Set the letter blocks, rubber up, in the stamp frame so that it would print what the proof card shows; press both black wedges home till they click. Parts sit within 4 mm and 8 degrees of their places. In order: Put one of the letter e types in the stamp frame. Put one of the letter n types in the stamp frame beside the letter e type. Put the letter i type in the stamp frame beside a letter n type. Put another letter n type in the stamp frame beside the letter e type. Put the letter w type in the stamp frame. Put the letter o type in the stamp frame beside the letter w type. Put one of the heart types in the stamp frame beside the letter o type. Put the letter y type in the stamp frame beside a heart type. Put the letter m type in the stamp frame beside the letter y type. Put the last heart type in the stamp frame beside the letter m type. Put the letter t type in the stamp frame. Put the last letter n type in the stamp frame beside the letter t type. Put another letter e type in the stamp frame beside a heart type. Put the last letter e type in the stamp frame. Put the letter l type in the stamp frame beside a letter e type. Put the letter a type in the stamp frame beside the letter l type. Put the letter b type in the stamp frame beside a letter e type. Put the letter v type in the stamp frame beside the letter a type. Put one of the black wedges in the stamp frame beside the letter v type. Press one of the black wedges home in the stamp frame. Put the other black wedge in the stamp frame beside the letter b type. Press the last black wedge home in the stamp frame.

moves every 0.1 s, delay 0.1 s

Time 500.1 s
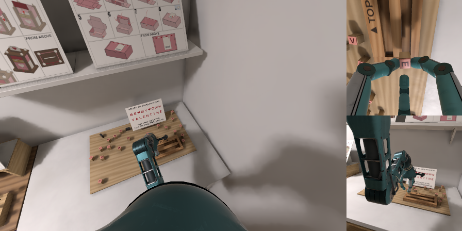C550 R469687334497600508486507401024t500483653i518510653m479512652e495650255

R499507500500500500500
hold
hold
hold
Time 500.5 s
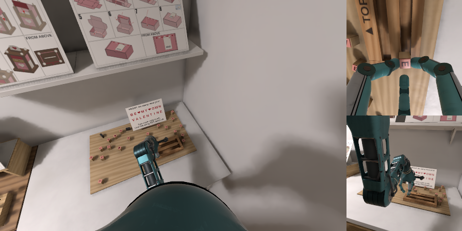C550 R469690334497600508486507401024t500483653i518510653m479512652e496650254

hold
R498501500500502500500
R498503500500504501500
R499503500500503501500
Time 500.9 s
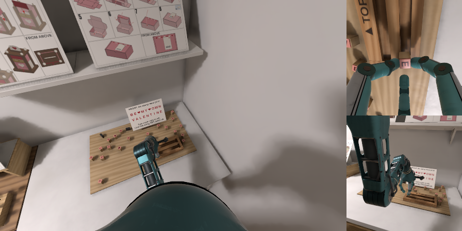C550 R468690334497600508484507401024t500483653i518510653m479512652e496650254

R499503499
R500502499499501500500
R500502499498500499500
R499503501496500498500
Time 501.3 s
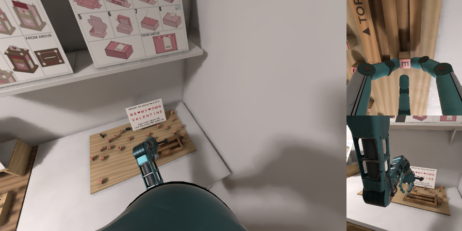C550 R468691333497600507482506402024t500483653i518510653m479512652e496650255

R498505502494500497500
R497505502494500497500
R497504501495500498500
R498503501496500499500
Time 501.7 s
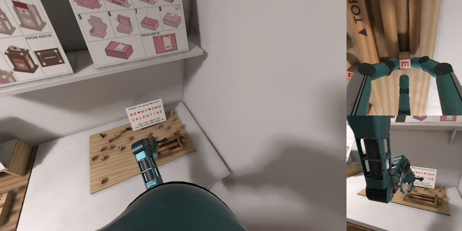C550 R467693334501600499482499402024t500483653i518510653m479512652e493649260

hold
R500500500
hold
Rt500496500i501501500
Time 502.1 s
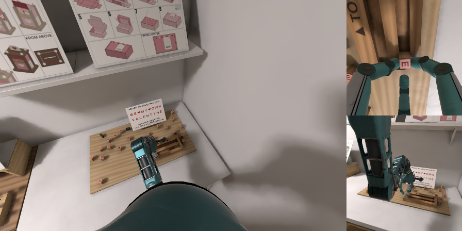C550 R467694334501600497482497402024t500483653i518510653m479512652e492649261

Rt500496499i503502500
Rt500496499i504502500
Rt500496499
Rt500496500i501500500
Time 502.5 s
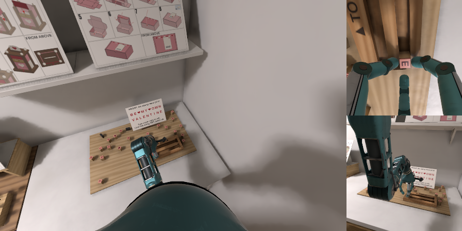C550 R467694334501600497482497402030t500478652i521512653m479512652e493649261

hold
Rt500499500i499499499
hold
Rt500501500
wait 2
R500498500
R500491500
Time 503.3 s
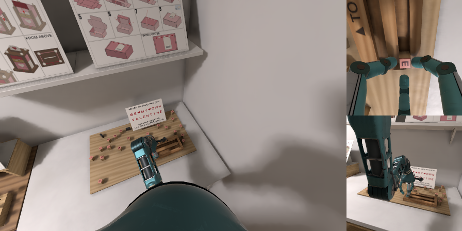C550 R467694334501600497482497402031t500477652i520512652m479512652e493649261

R496483503500499500500
R478481517501493500500
R459484532502488500500
R448489539503485500500
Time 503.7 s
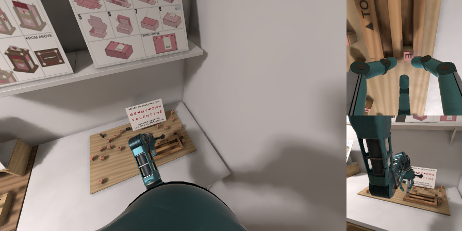C550 R460687339501600498489498401031t500477652i520512652m479512652e487646269

R446494540504485501500
R446496540505485501500
R447497539506486501500
R451500535507487502500
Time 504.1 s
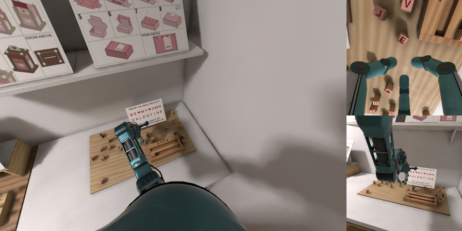C550 R435684358501600505514504401031t500477652i520512652m479512652e474635284

R458504530508488503500
R475508518505493503500
R492510506
R500507500
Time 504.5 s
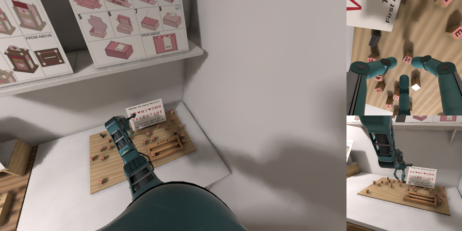C550 R423687367498599511524511404031t500477652i520512652m479512652e468628290

R501503499501500501500
hold
hold
R500508501t500498500i502501500
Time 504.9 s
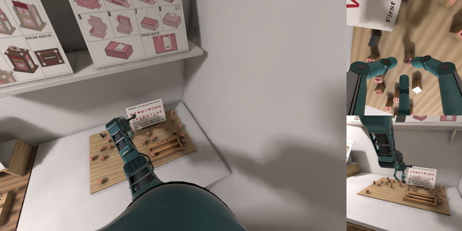C550 R423688367497599511524512404031t500477652i520512652m479512652e468629290

R500516502
R501518502
R500515501
R500512500
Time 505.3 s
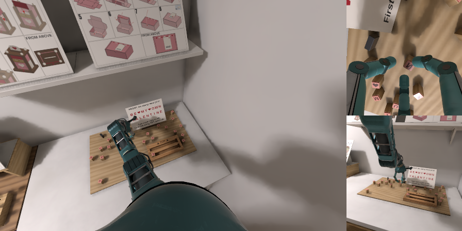C550 R423694367497599511524512404033t500475652i522512652m479512652e467627291

R500507500
R500503500
hold
hold
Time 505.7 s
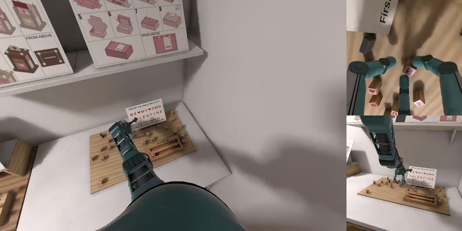C550 R423697367497599512524512404033t500475652i522513652m479512652e467627291

hold
Ri497498501m503498501
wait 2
Ri495497499m504498499
hold
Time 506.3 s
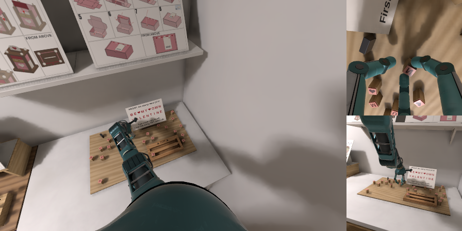C550 R423697367497599512524512404028t500475652i518511653m482511653e467627291

hold
Ri497498499m503498499
Ri496498498m504498499
Ri495497498
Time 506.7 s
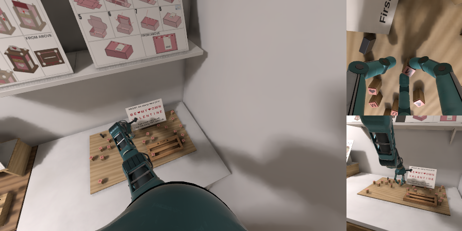C550 R423697367497599512524512404026t500475652i517510653m483510653e467627291

Ri494497498m504498500
hold
Rm505497498
R500499500
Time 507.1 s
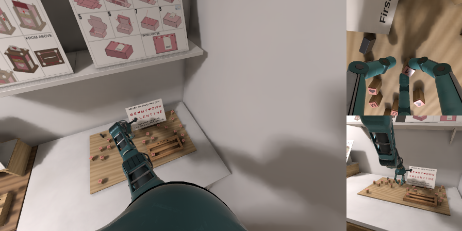C550 R423697367497599512524512404025t500475652i515509653m483510654e467627291

R500491500
R502482499500501500500
R510471496498507499500
R522464490495514498500
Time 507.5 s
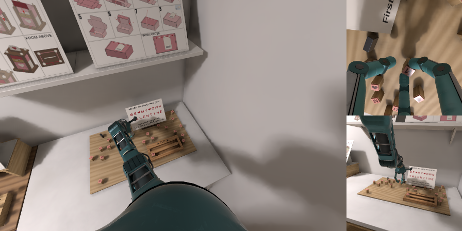C550 R425689366498599511520511403025t500475652i516509653m483510653e468629289

R537467482494524499500
R550477475494533500500
R557486471496540501500
R559492470499543502500
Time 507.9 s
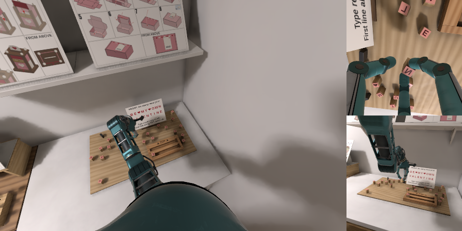C550 R441679358500600505483504401025t500475652i516509653m483510653e475636283

R560497469502545502500
R559501468505547502500
R558507467509547502500
R553513468511544501500
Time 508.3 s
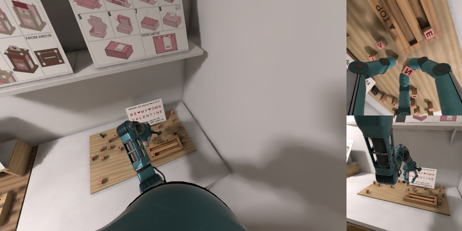C550 R466678345499599511426506433025t500475652i516509653m483510653e486645271

R535521477508530500500
R516526488504515499500
R504523496502506499500
R499514499500502499500
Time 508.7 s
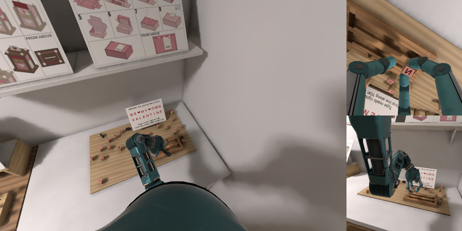C550 R478687337504598521407511466025t500475652i516509653m483510653e491648263

R499506499
R500502499
hold
hold
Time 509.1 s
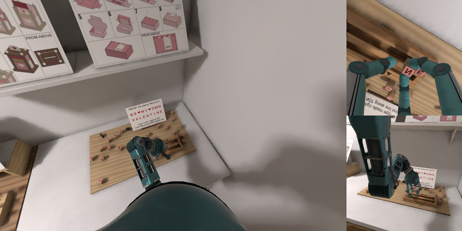C550 R478689336505598521406512467025t500475652i516509653m483510653e491648262

hold
R499501501
R498503501499499500500
R499504500
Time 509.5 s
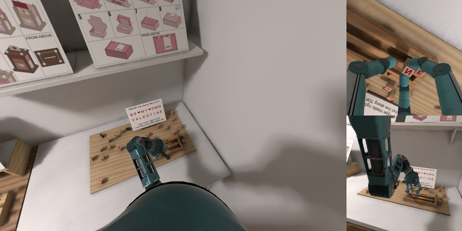C550 R478690337505598520407511466025t500475652i516509653m483510653e490648263

R500503499
R500502499499500500500
R500502500498500499500
R499503501496500498500
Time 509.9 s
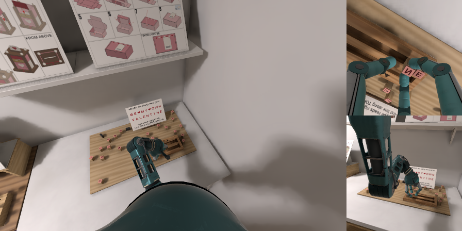C550 R478691336506598518407511466025t500475652i516509653m483510653e490648263

R498504502494500498500
R497504502494500498500
R497504501495500498500
R498503500497500498500
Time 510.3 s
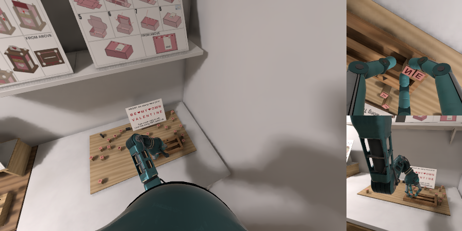C550 R477693337508599510407511465025t500475652i516509653m483510653e488646267

R499501500
hold
hold
Ri503502500m498501500
Rm496502500
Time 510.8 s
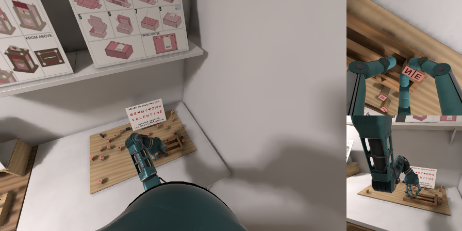C550 R476693337509599509407512465025t500475652i516509653m483510653e487646268

hold
Ri503502500m498501500
Ri502501500
Rm500500499
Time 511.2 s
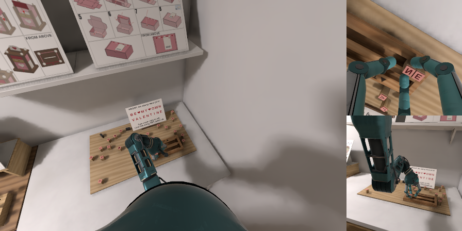C550 R476693337509599509407512465031t500475652i520512653m480512653e487646268

hold
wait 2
R500490500
R500482504500503502500
R502482519505517510500
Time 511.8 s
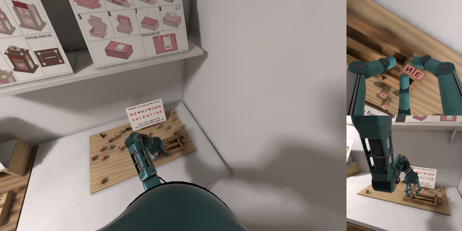C550 R476690337508599509406511466031t500475652i520512653m480512652e487646269

R505488535510532518500
R507494542513539522500
R508497541514541522500
R507498537514542522500
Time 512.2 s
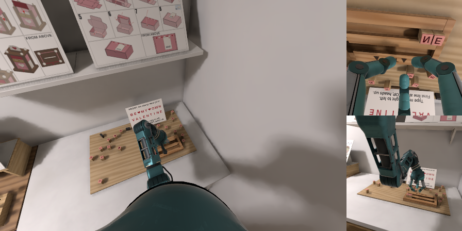C550 R478686354489595528403483518031t500475652i520512653m480512652e489642279

R506497534513543521500
R506496530512543521500
R507495527510544521500
R507493525506545521500
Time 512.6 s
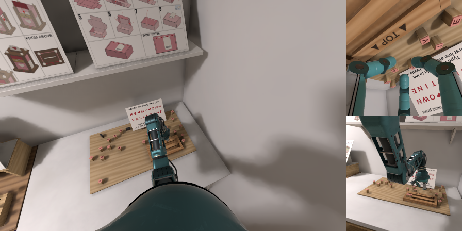C550 R481684370488583555450447569031t500475652i520512653m480512652e492639285

R507490523504545520500
R507488520501545520500
R507485517498545520500
R509480516495545520500
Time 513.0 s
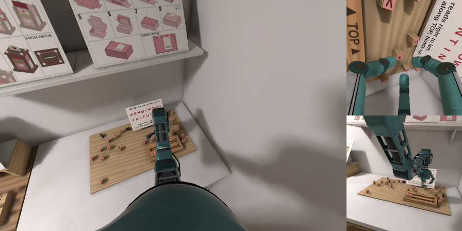C550 R484679377501581559511441580031t500475652i520512653m480512652e494634293

R510477514493545520500
R511472512491544520500
R512466510489543521500
R514458508487542522500
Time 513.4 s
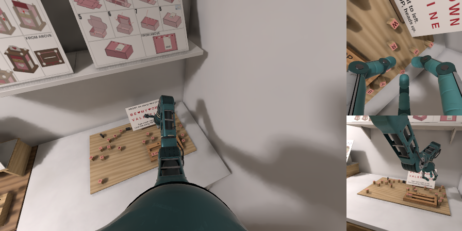C550 R489665383510591540579468552031t500475652i520512653m480512652e499626303

R515451506486540523500
R517445504488535523500
R518441502492528523500
R518439500498519521500
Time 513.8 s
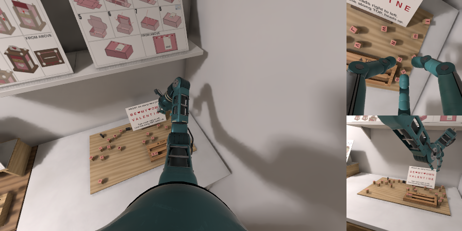C550 R496641384493597525599505511031t500475652i520512653m480512652e509615312

R517439498504511519500
R516440496511504516500
R516440495517498513500
R515441493523493508500
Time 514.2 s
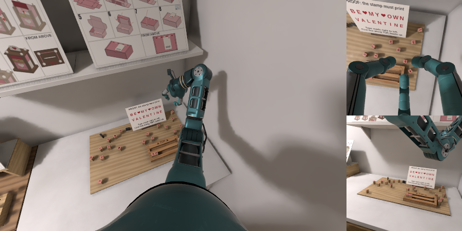C550 R502618383475589539597524508031t500475652i520512653m480512652e520612312

R514442492528490504500
R512446491530489501500
R511452491529490498500
R507466493521493497500
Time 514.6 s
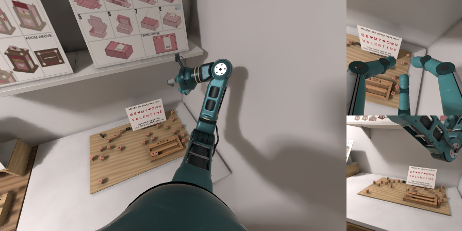C550 R507593380465565568593517531031t500475652i520512653m480512652e529612310

R503481496512496498500
R501493499506498500500
R500499501502499500500
hold
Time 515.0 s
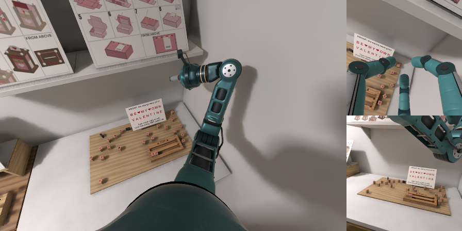C550 R508588379463557573592512537031t500475652i520512653m480512652e531612309

hold
hold
R500502499
R500506500e500506500
R500510500e500511500
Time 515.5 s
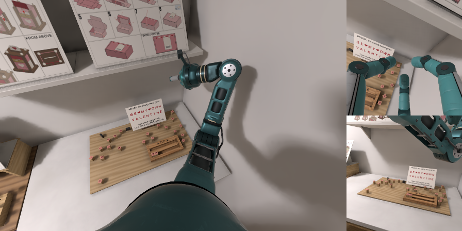C550 R508589379463557573592512537031t500475652i520512653m480512652e531613309

R500514500e500515501
R500518500e500519500
R500523500e500522499
R500526500e499524498
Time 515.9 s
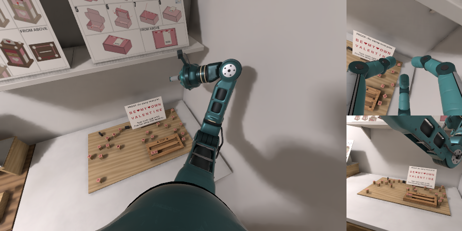C550 R508589379463558573592512537031t500475652i520512653m480512652e530612308

R500525500e499524498
R500521500e500521500
R500519500e500520501
R500521500e500521500
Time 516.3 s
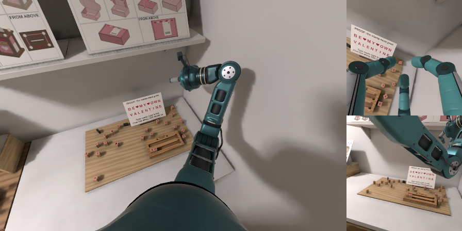C550 R508590379464557573592512537031t500475652i520512653m480512652e530614308

R500521500e500521500
R500521500e500521500
R500520500e500520500
R500519500e500520500
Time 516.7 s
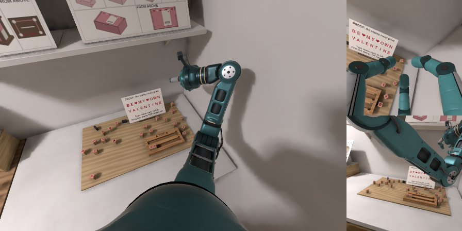C550 R508590379463558573592512537031t500475652i520512653m480512652e530614308

R500520500e500521500
R500522500e500522500
R500522500e500522500
R500521500e500522500
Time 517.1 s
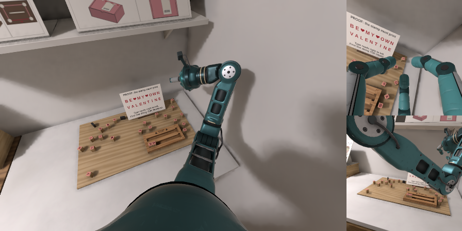C550 R508590379463558573592512537031t500475652i520512653m480512652e530613308

R500522500e500522500
R500522500e500522500
R500522500e500522500
R499521500e500522500
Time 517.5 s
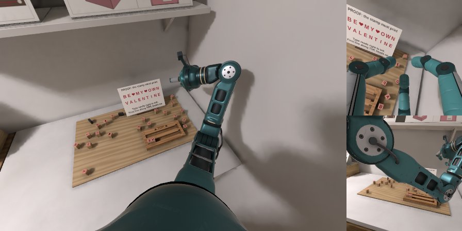C550 R508590379463557573592512537031t500475652i520512653m480512652e530614308

R499520500e500521500
R500521500e500521500
R500522500e500522499
R500520500e500521500
